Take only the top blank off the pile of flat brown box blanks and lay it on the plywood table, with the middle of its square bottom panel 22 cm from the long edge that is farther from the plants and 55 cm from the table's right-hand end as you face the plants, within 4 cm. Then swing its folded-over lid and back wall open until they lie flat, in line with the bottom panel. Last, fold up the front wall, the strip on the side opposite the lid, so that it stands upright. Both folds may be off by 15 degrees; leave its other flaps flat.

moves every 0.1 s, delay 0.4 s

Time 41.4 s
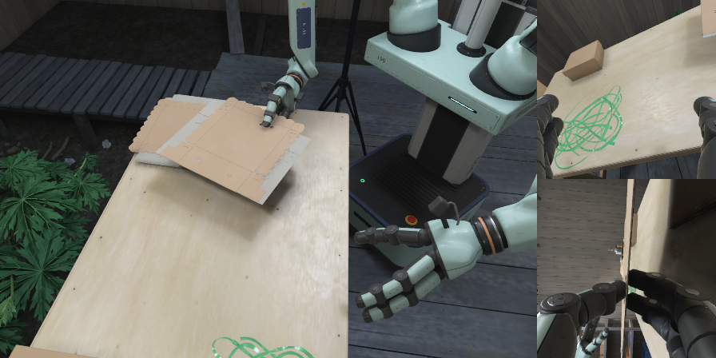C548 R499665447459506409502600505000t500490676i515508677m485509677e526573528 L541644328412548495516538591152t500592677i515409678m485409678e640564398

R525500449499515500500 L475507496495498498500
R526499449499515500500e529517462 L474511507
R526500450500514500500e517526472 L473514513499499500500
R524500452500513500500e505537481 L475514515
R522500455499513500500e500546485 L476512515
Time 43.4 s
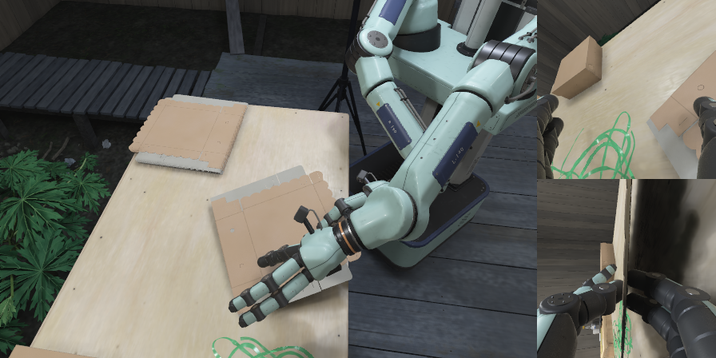C548 R531675372412523459521597510000t500490676i515508677m485509677e563628478 L493661331417553482518554582152t500592677i515409678m485409678e608597407

hold
L500500500
Le505500494
hold
Le508499493
hold
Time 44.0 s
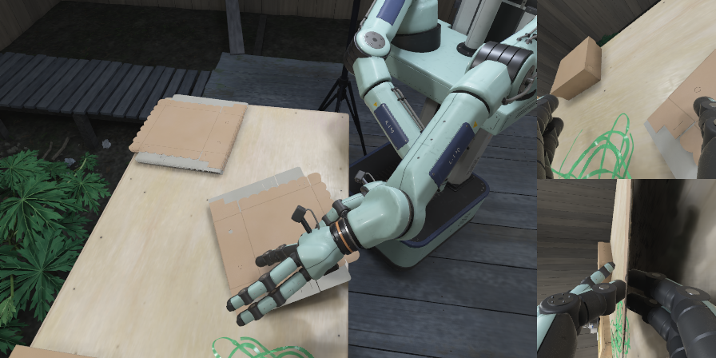C548 R530675371412524459522597510000t500490676i515508677m485509677e562629479 L493662332417553482517554582152t500592677i515409678m485409678e607598407

Le508501492
hold
Le507502493
hold
Le508503492
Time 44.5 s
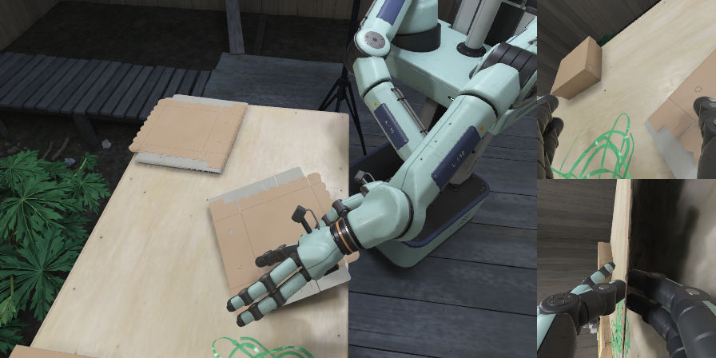C548 R530675371412524459522597510000t500490676i515508677m485509677e562629479 L493662332417553482517555582152t500592677i515409678m485409678e610597404

hold
Le506503494
hold
Le504503495
hold
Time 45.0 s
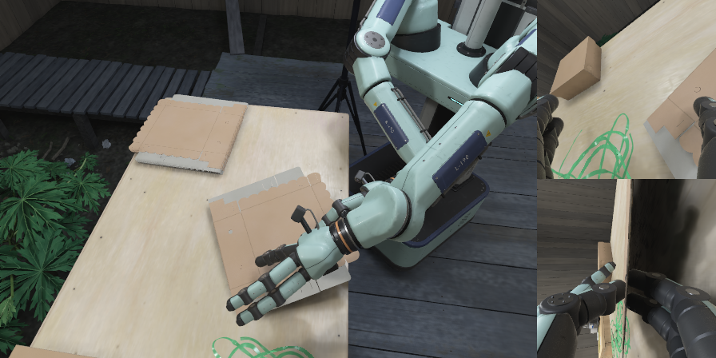C548 R530675371412524459522597510000t500490676i515508677m485509677e562629479 L493662332417553482517554582152t500592677i515409678m485409678e613598401

Le506505493
hold
Le506504495
hold
Rt500521490i500481491m500486494 Le504505495
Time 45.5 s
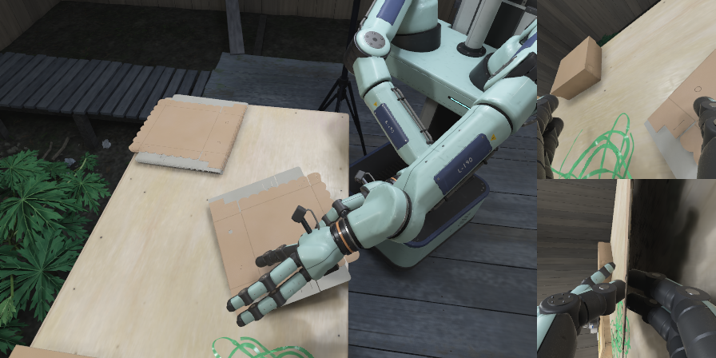C548 R530675371412524459522597510000t500490676i515508677m485509677e562629479 L493662332417553482517554582152t500592677i515409678m485409678e616600399

R501500500t500508497i500492497m500494498 L497503501
R501501500t500499500i500501500m500501500e500506501 L494507501
R500502500501500499500e498507503 L490511504
R499503501501500498500t500500499e498504501 L488513504
R500500500501500498500t500500499i500500499m500501500 L490514503
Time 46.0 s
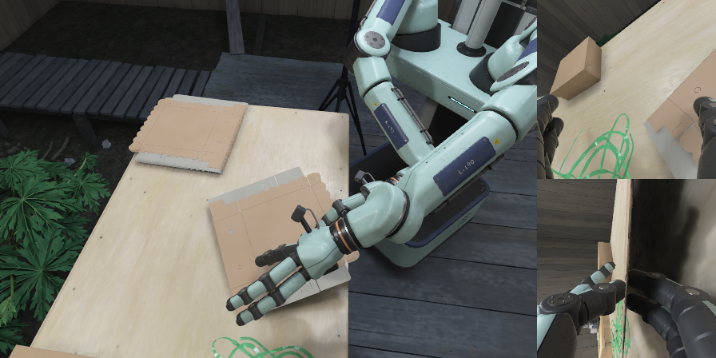C548 R530675371412524459522597510000t500490676i515508677m485509677e562629479 L493662332417553482517554582152t500592677i515409678m485409678e618602397

R499499500501499498500t500498499i500501499m500503500 L494513502
R498497500501499498500t500493500i500506499m500507500 L497510501
R498498500501499498500t500489500i500512500m500510500 L499509501
R499497499501498498500t500488501i500516500m500512501 L499509500
R499497499501497498500t500488501i500518500m500513501 L500509500
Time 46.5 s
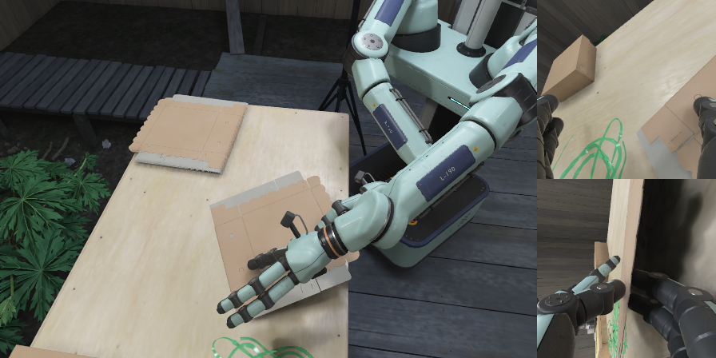C548 R530676371413527459524596512001t500488676i515511678m485511677e562630479 L488668333417553482518554582152t500592677i515409678m485409678e613610400

R498496500500497498500t500489500i500518499m500512500 L499505500
R498496500500497499500t500489500i500513500m500513500
R503497500500496500500t500489500m500512500e491501506 L500500500
R507497502499496502500t500489500i500505501m500512500e493502504 L500498499
R511496504498496503500t500492500 L502493496
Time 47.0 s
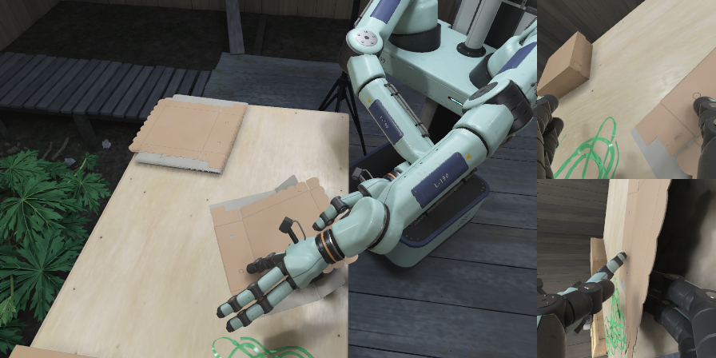C548 R530675371415531456527595514033t500473677i515530678m485526678e559629481 L488672333417553483517554582152t500592677i515409678m485409678e612615401

R513494504498496504500 L504487492
R510494503498496504500 L508487487
R506496502498498504500 L510492484
R503498502498499503500 L511496483
R504498501498498503500 L512496484e495522506
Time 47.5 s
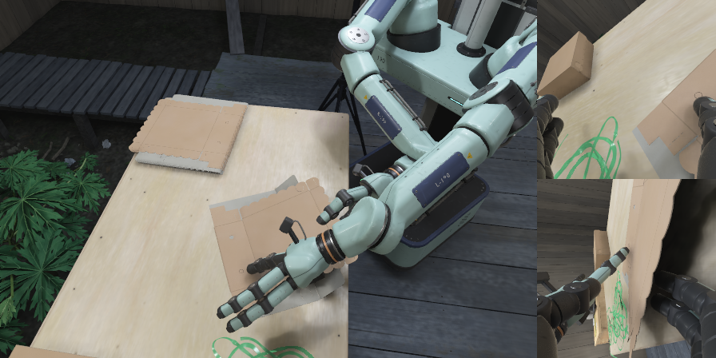C548 R533673372418528450524596515062t500457676i515542678m485542678e554629484 L488671332417553482517554582152t500592677i515409678m485409678e612615401

R502498502498499503500 L516497484e503510498
R502498502497499503500 L519498484e518490486
R503497501497499503500 L523499484
R502497501498498504500 L524498486
R501495502497498505500 L527501487
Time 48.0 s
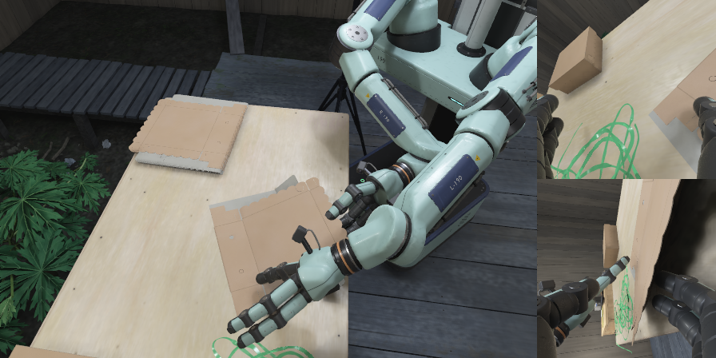C548 R536671373419521446518598512063t500457676i515542678m485543678e552627484 L494667324417553482518554582152t500592677i515409678m485409678e611621402

R501494503496497506500 L527505488
R501491503495496507500 L519511492
R498487504494495507500 L507515497
R492483507493493507500 L500514500
R486480509493491508500 L500510500
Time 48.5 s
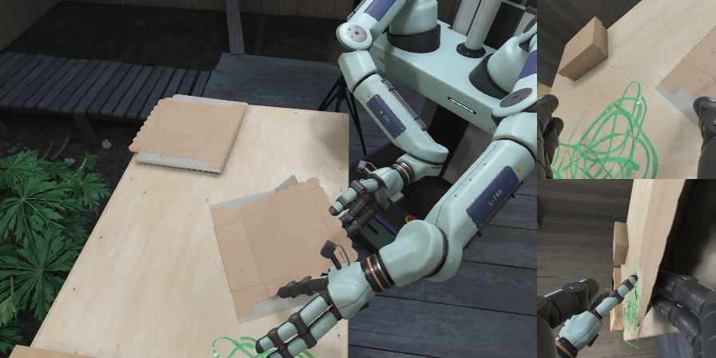C548 R537669374419512442510599507063t500456676i515542678m485543678e552627485 L506667316417553482517555582152t500592677i515409678m485409678e623613393

R479477511492489509500 L500504500
R473476512492488509500
R467475511492489508500
R465474509493490507500
R463474507494491505500
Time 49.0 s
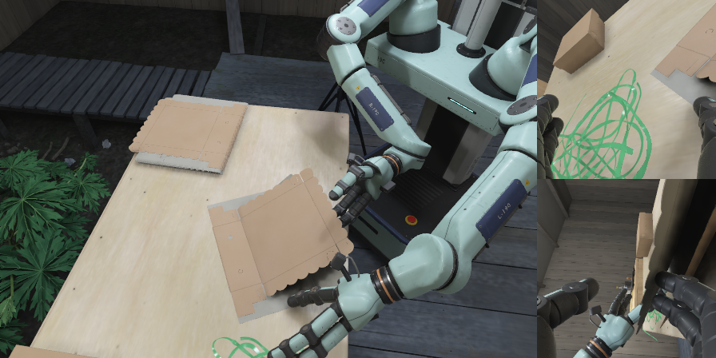C548 R533660377427495432497600496063t500456676i515543678m485543678e544624490 L510673315417553482517554582152t500591677i515409678m485409678e626615390

R462475506495492504500 Lt500502499
R460475504496493503500
R459476503498493502500 L500502500
R457477502500493500500
R456480501502493499500 Lt500503499
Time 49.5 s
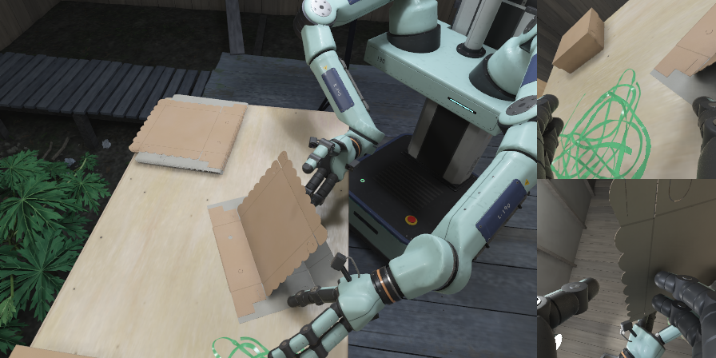C548 R516646381442478422487597482064t500456676i515543678m485543678e529619506 L510673315417553483517554583152t500591677i515409678m485409678e626616391

R455485499504494498500
R454492497506494497500
R454499496508495496500 Lt500503499
R455506495510497495500e497496507
R461513494511498494500
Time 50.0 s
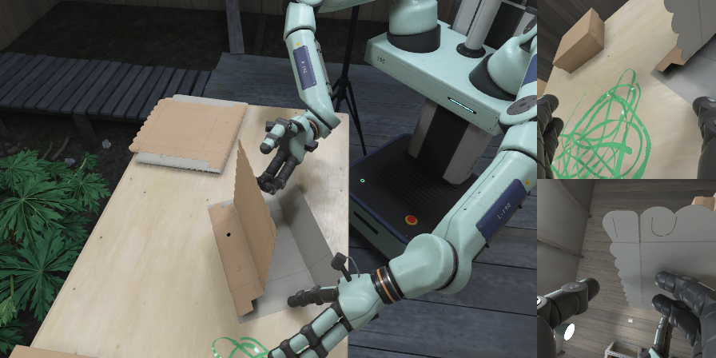C548 R495635382452476416488597479064t500456676i515543678m485543678e521611518 L510673315417553482517554582152t500591677i515409678m485409678e626615391

R466519492512499494500 Lt500503498
R471523491513500494500
R476524491513500493500
R482525493512501493500
R487524494512501494500 Lt500503499
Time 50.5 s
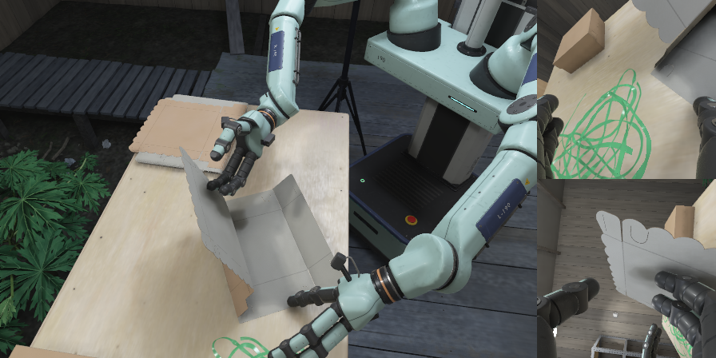C548 R472637379456493410497600494064t500456676i515543678m485543678e519608522 L510673315417553482517554582152t500592677i515409678m485409678e626615391

R491524494512502494500
R492525494512502494500
R493527494511503495500e521494471
R493528495510503495500e522500469 Lt500503499
R495526495509503495500
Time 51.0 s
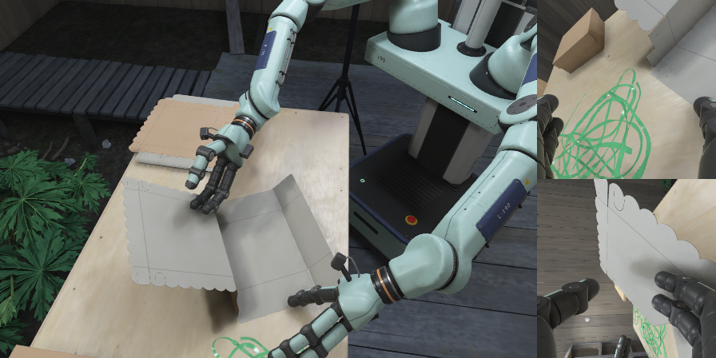C548 R462651375456517412508599515064t500456676i515543678m485543678e523608515 L510673315417553482517554582152t500592676i515409678m485409678e626615391

R496525496509503496500
R498522496507502497500
R499520497506501497500
R498518498505501497500
R499516498504501498500
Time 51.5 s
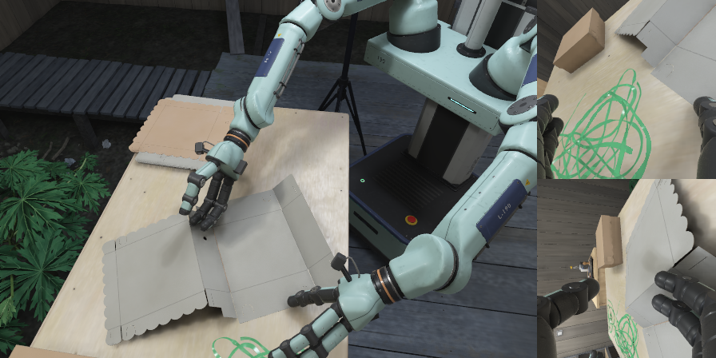C548 R458665373455536418518593532063t500456676i515543678m485543678e532609502 L510673315417553482517554583152t500592677i515409678m485409678e626615391

R499513499503501499500
R499509499502501499500 Lt500503498
Ri500502500
R500504500
hold
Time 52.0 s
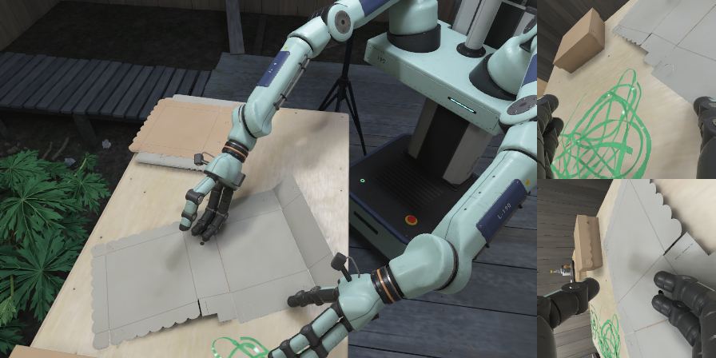C548 R458675372456546423522589540063t500456676i515541678m485543678e538619495 L510673315417553482517554582152t500592677i515409678m485409678e626615391

Ri500503500
Ri500504500 Lt500503499
R501501500499499501500m500503501 L502499501
R503497500498498501500i500505500m500504501 L507492502
R508493500497496501500 L514485503
R515489501496494502500 L521479505t500499501
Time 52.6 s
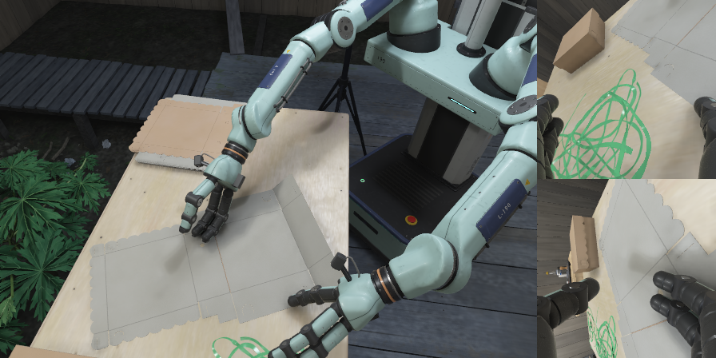C548 R458676372456547424524588541061t500456676i515541678m485541678e540622493 L510673315417553482517554582152t500592676i515409678m485409678e626615391

R517487502497494502500i500501500m500500499 L525479508t500498501
R523490503498493501500i500498500m500499499 L529480511t500497501
R529494505500491500500 L533483514
R533498507502491499500m500499500 L536485518
R530501506502492498500 L536490525
